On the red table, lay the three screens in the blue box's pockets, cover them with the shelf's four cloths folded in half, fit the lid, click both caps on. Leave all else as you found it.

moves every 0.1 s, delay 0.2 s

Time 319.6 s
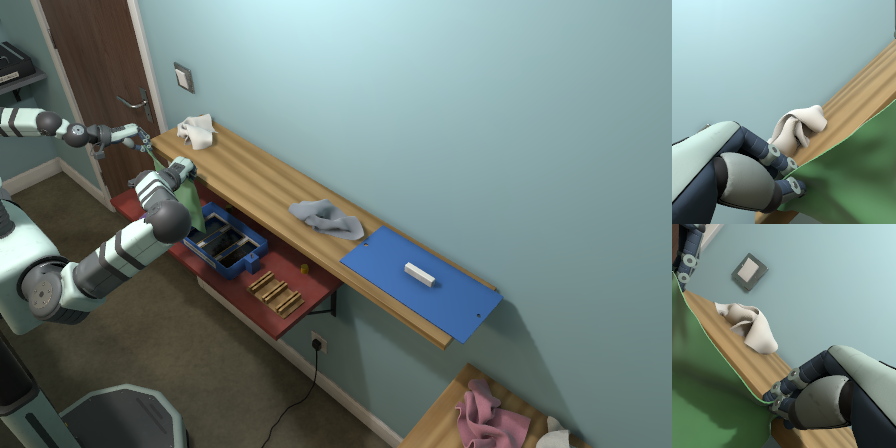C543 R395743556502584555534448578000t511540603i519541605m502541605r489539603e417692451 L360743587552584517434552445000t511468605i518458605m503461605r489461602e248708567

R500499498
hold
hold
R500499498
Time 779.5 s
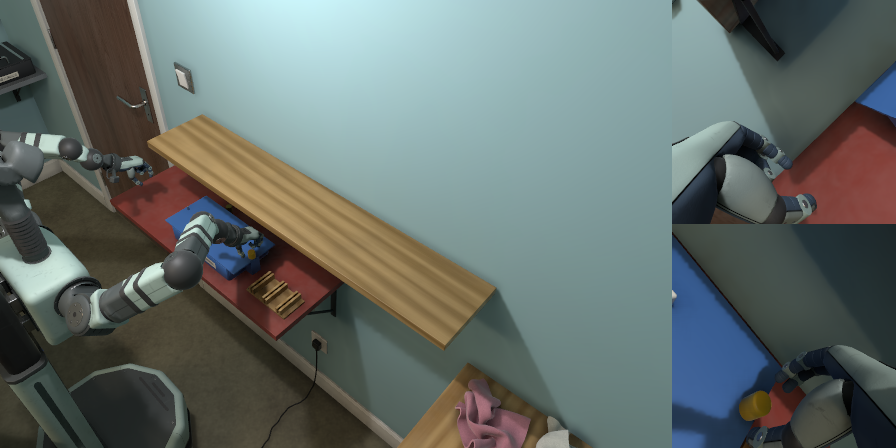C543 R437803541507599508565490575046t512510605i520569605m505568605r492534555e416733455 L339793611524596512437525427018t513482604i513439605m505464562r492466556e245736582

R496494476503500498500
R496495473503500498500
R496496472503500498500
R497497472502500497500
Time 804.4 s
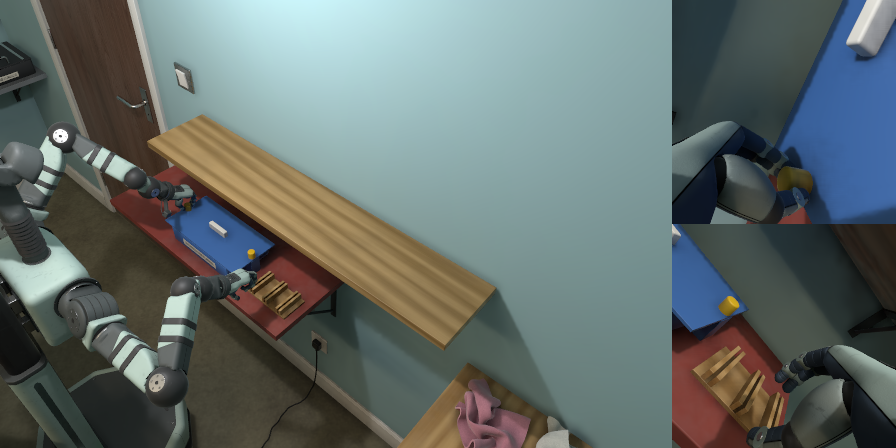C543 R439802498519596522563471572046t512510605i520569605m505568605r492534555e410773405 L375811598494597525424512436015t511475604i514447605m503449605r492464547e305726575

L498507501
hold
L497507501
hold
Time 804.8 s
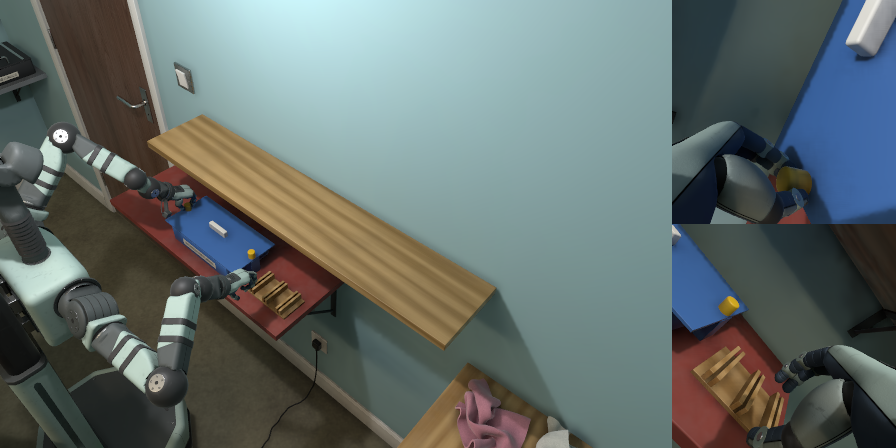C543 R438801498519596522562471572046t512510605i520569605m505568605r492534555e410773405 L375811598494597525424512436015t509475604i514447605m503449605r492464547e305726575

hold
L497505501
L497503501
L497502501
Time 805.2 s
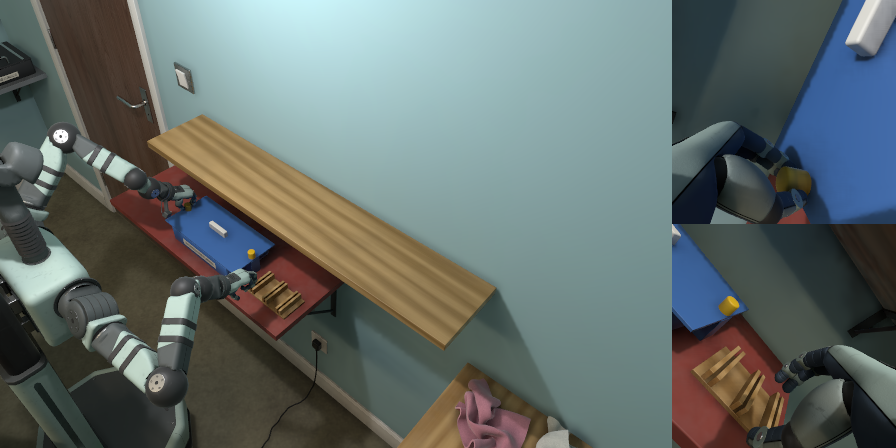C543 R439802498519596522563471572046t512510605i520569605m505568605r492534555e410773405 L375811598494597525424512436014t509475603i514447605m503448605r492464547e305726575

L497500501
L497499501
L497498501
hold
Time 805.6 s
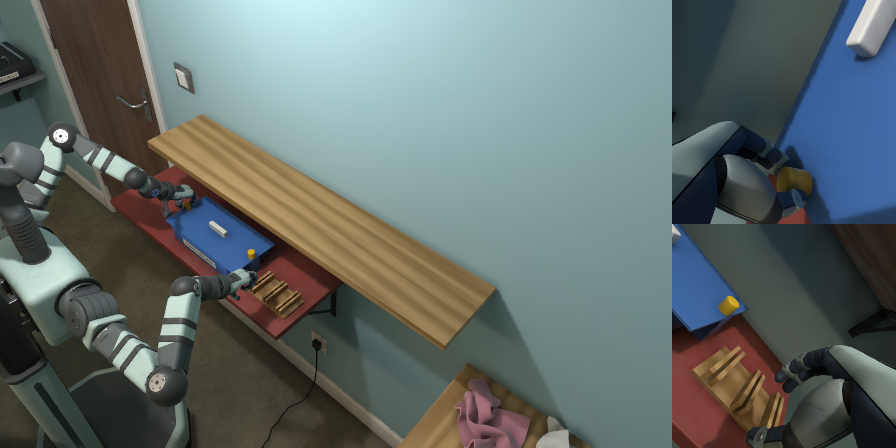C543 R439802499519596522563471572046t512510605i520569605m505568605r492534555e410773405 L375811598494597524424511436015t509475604i514447605m503448605r492464547e305726575

L497497501
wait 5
L498498501t501484495i502515495m501507497
L498499501t501500500i500501500m500501500
Lt500501500i499499500m500499500
L498499500i499499500
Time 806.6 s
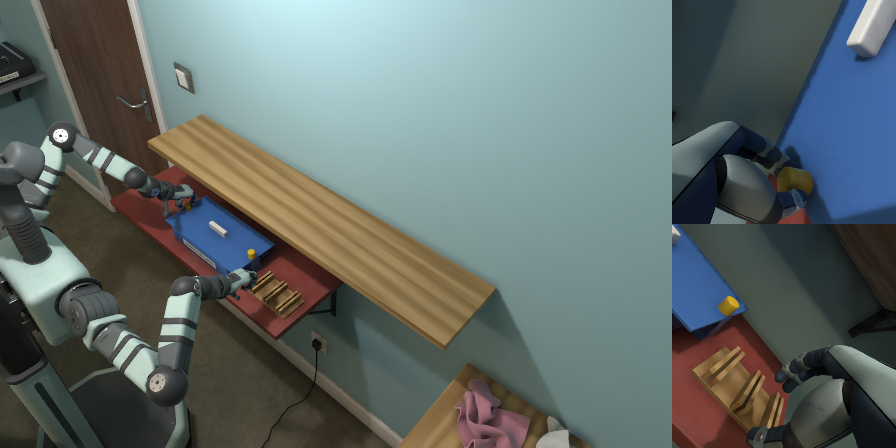C543 R439802499519596522563471572046t512510605i520569605m505568605r492534555e410773405 L375811598494597524424511436016t509476604i515447605m504448606r492464547e305725575

Lt499500499m500499499
Lt499500500i499499500
L499498500t500504500i499496500m500495500
Lt502508500i501491499m500490499r500501504
Lt503510500i503489499m501489499r500502505
Lt503510501i503489500m501489500r500502506
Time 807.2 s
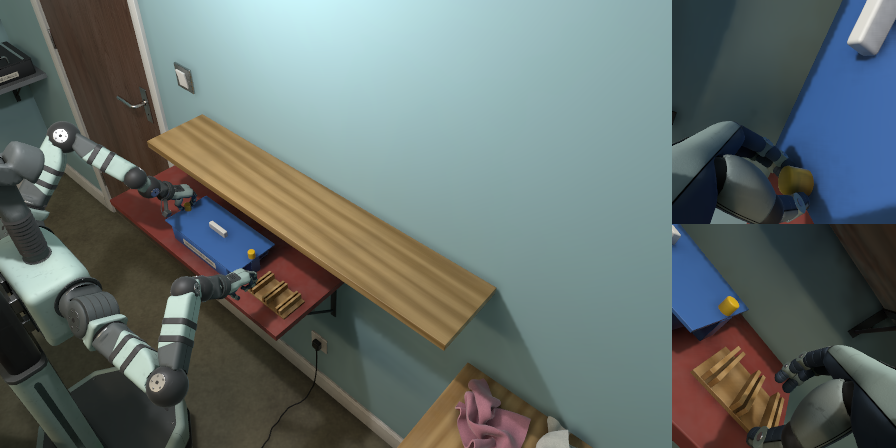C543 R439802499519596522563471572046t512510605i520569605m505568605r492534555e410773405 L375811598494597525424511436022t509478604i514444606m503445606r492464547e305725575

Li504493500m501493500r500501505
L498499500m501496500
hold
Li501500500
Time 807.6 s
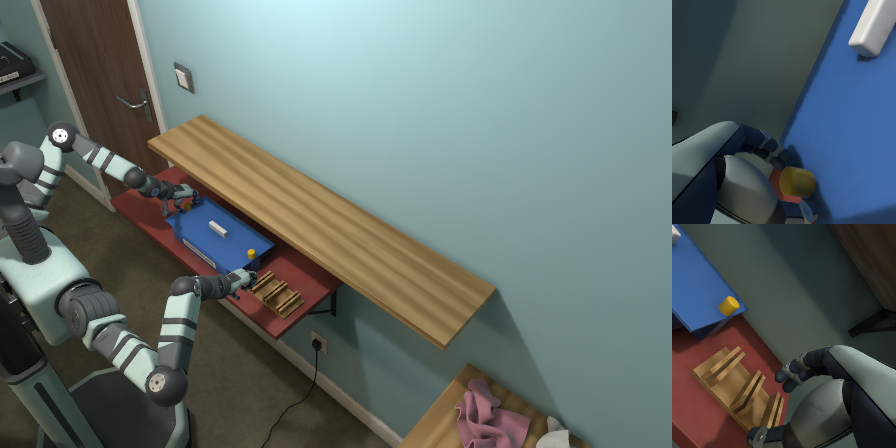C543 R439802499519596522563471572046t512510605i520569605m505568605r492534555e410773405 L375810598494597525424511436045t512490605i517431605m504432605r492466553e305725575

L499499500i501500500
L499497500
L499495499499500499500
L498492499499500498500
L498490499
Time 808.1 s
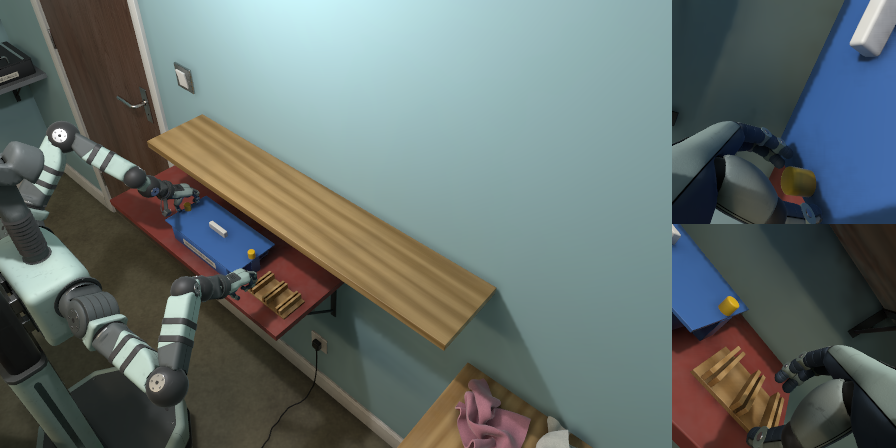C543 R439802499519596522563471572046t512510605i520569605m505568605r492534555e410773405 L375810598494597525424511436048t512491605i520431605m505430605r492466555e305725575

L498488499499500498500
L498487499499500498500
L495488499499500497500
L493489499499500497500
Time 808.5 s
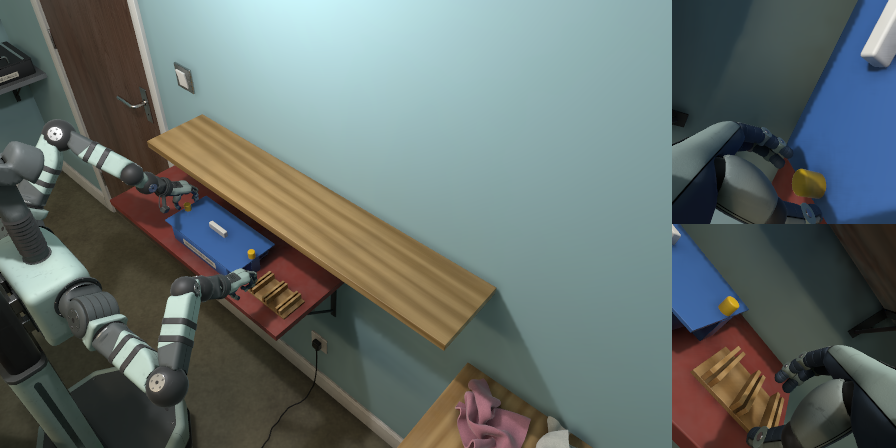C543 R439802499519596522563471572046t512510605i520569605m505568605r492534555e410773405 L375806598496597523425512436048t512491605i520431605m505430605r492466555e302723575

L488490498499499497500
L484491496499499496500
L480492496499499495500
L478493496499499495500e477499506
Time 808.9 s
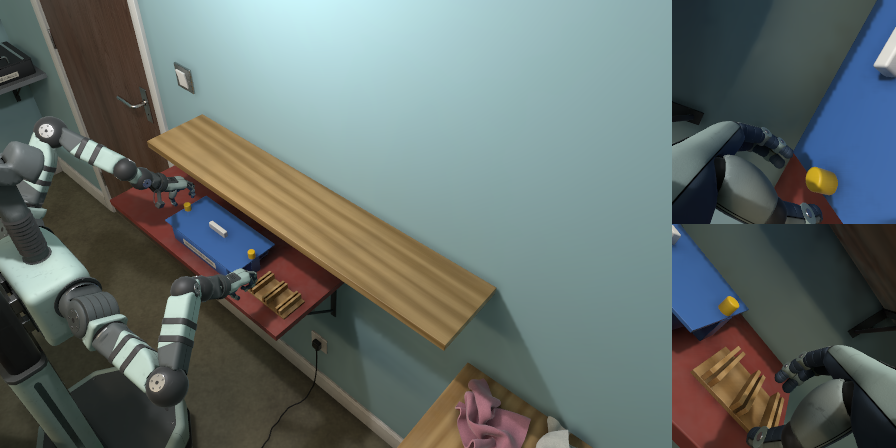C543 R439802499519596522563471572046t512510605i520569605m505568605r492534555e410773405 L372801597500598522425515435048t512491605i520431605m505430605r492466555e296721575

L478494496499499496500e478500506
L481495496500499496500
L485496497500499497500
L489497498499499498500
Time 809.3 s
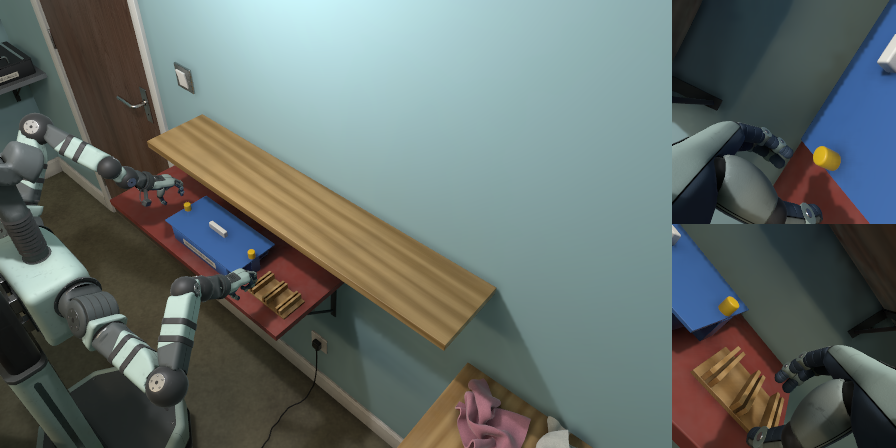C543 R439801499519596522562471572046t512510605i520569605m505568605r492534555e410773405 L364798595507598521427519434048t512491605i520431605m505430605r492466555e286720577

L493498499
L496499500500500499500
hold
hold
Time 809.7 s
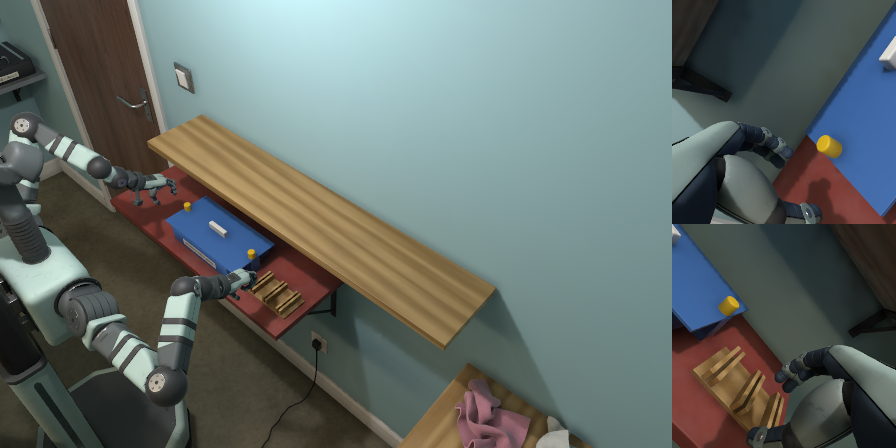C543 R439802499519596522563471572046t512510605i520569605m505568605r492534555e410773405 L359797594510597520429521433048t512491605i520431605m505430605r492466555e281719577

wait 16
Rt500497500i500503500m500504500 L498499500t500504500i500496500m500496500
Rt500493500i500506500m500507500 L497499501t500507500i500493500m500493500
Rt500490500i500509500m500510500 L494499503t500510500i500490500m500490500
Rt501489500i500511500m500511500 L491499506500499499500t500511499i500491500m500489500
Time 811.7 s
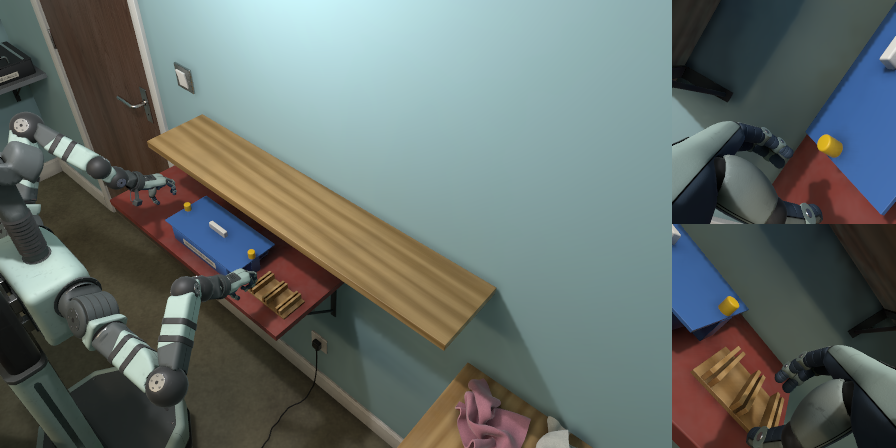C543 R439802499519596522563471572047t512510605i520570605m506569605r492534555e410773405 L359797594510597520429522433049t512491605i520430605m505430605r492466555e280719577

Rt501488499i500511500m500511500 L488498509499499498500t500512499i500490500m500489500
Rt500489498i500510499m500511500 L485497512499499498500t500510499i500492500m500490500
Ri500507499 L482496514499499497500
Rt500496499 L481496514500499497500i500497499
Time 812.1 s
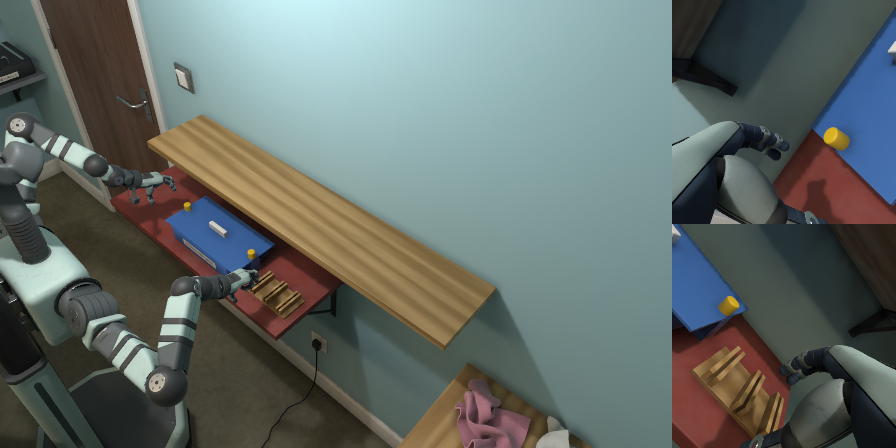C543 R439802499519596522563471572073t513497605i520583605m506582605r492534555e410773405 L356797597512597520430522432075t512504604i520417605m505417605r492466555e275721579

L480497514500498497500
L481497514499498498500
L481496515499499498500
L481496515499499497500
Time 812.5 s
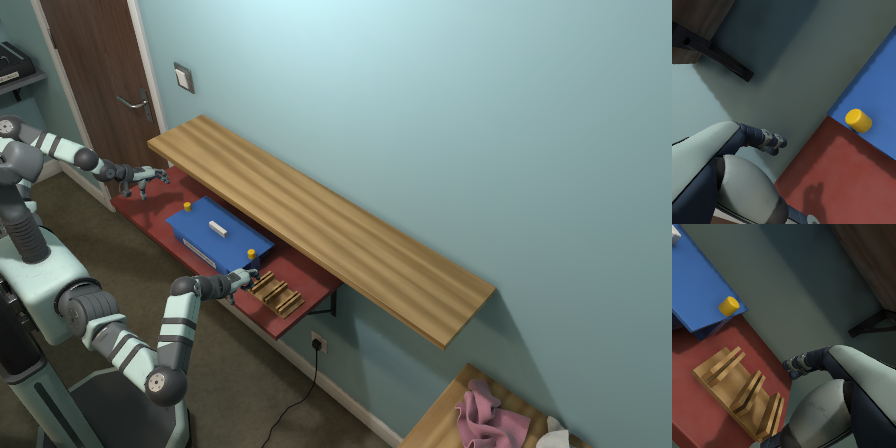C543 R439802499519596522562471572081t513490603i520590604m506589605r492534555e410773405 L348795603515597519432525431081t512510603i520413605m505411605r492466555e263725581

L481496514499498497500e473521504
L481496514e475525506
L483497513500499498500e477527506
L484498512500499498500e480527505
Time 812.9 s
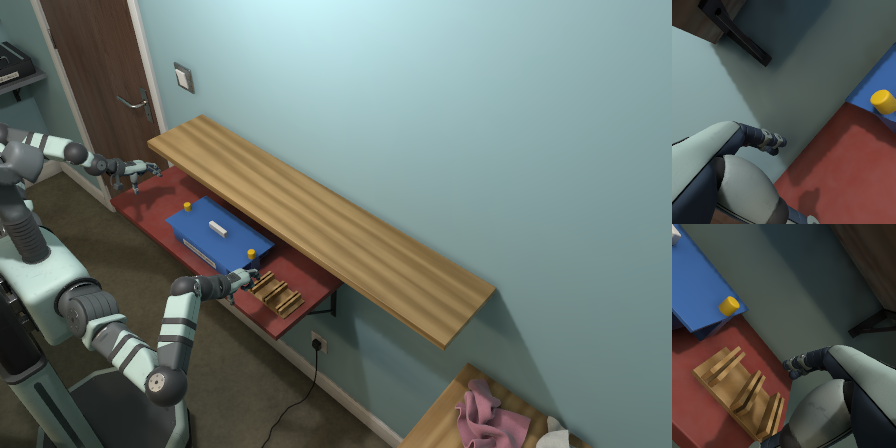C543 R438802499519596522562471572081t513489603i520590604m506589605r492534555e410773405 L341794609519597518435526429081t512510603i520412605m505411605r492466555e250733583

L487498510500499498500e485522503
L490498507e490516502
L494498504500499499500e495511502
L497499502e498507502
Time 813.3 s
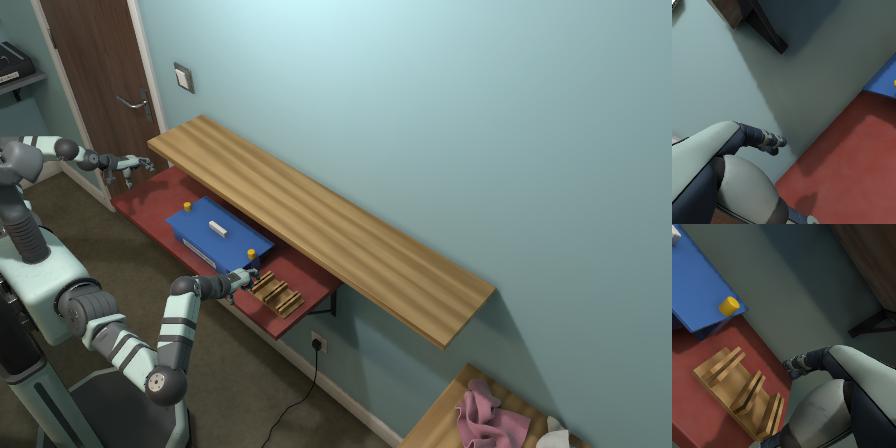C543 R438801499519596522562471572081t513489603i520590604m506589605r492534555e410773405 L334793614521596518436527428081t512510603i520412605m505411605r492466555e241745585

L498499500
hold
hold
hold
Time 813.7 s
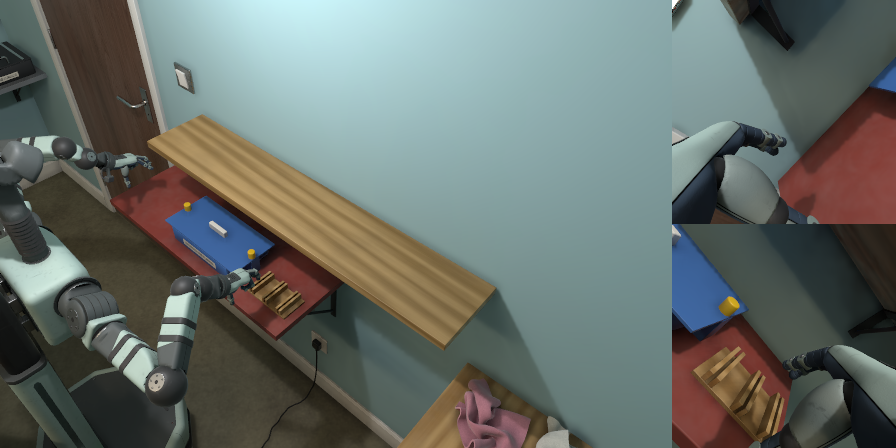C543 R439802499519596522563471572081t513489603i520590604m506589605r492534555e410773405 L333793615522596518437528427081t512510603i520412605m505411605r492466555e239748585

hold
hold
L500499499
hold
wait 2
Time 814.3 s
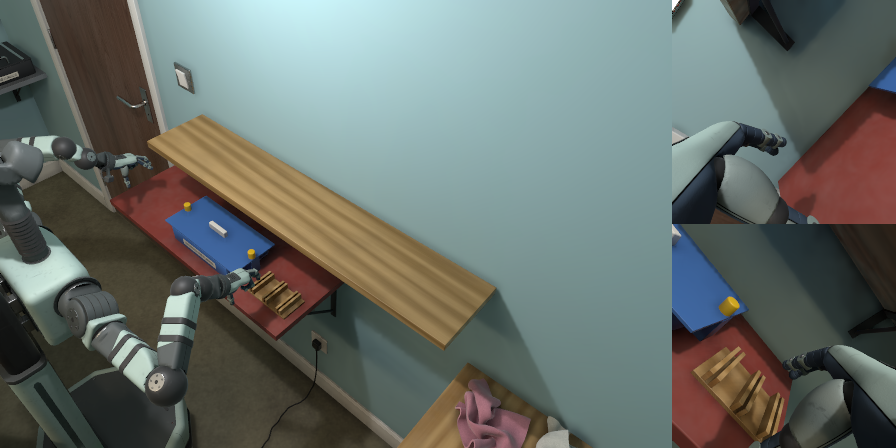C543 R438802499519596522562471572081t513489603i520590604m506589605r492534555e410773405 L333793615522596518437528427081t512510603i520412605m505411605r492466555e240748585

hold
hold
hold
hold
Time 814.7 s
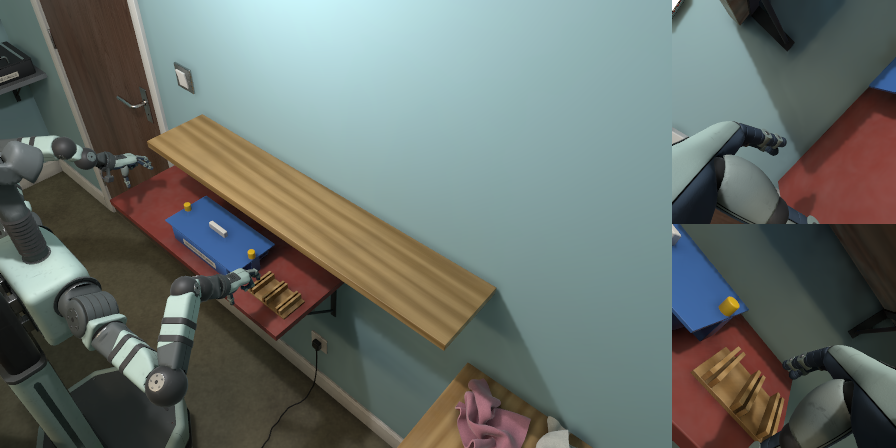C543 R438802499519596522562471572081t513489603i520590604m506589605r492534555e410773405 L333793615522596518437528427081t512510603i520412605m505411605r492466555e240748585

hold
hold
hold
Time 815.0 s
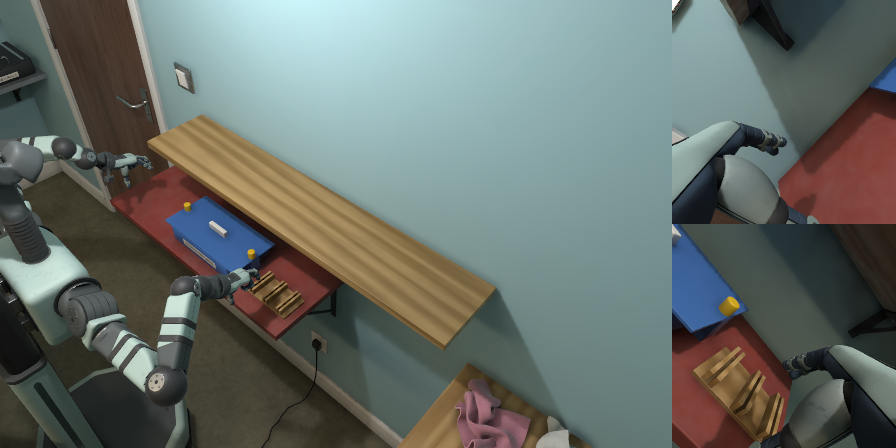C543 R438802499519596522563471572081t513489603i520590604m506589605r492534555e410773405 L333793615522596518437528427081t512510603i520412605m505411605r492466555e240748585

hold
hold
hold
hold
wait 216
done
